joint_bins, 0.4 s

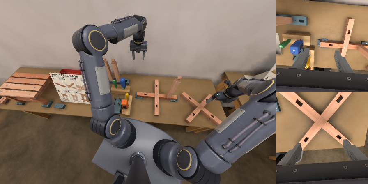R joints 3 46 -28 77 1 53 -42, 533 -396 214, 0 0 -100, 32 -95 0, 100. L joints 3 35 10 67 -26 81 28, 562 249 393, 0 0 -100, 30 -95 0, 60. Torso joints 579. Base. Camera 36 26 856, 47 20 -86, 40 -92 0

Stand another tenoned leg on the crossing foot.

128 128 128 128 128 128 128 232 158 126 121 104 132 139 85 139 128 128 128 128
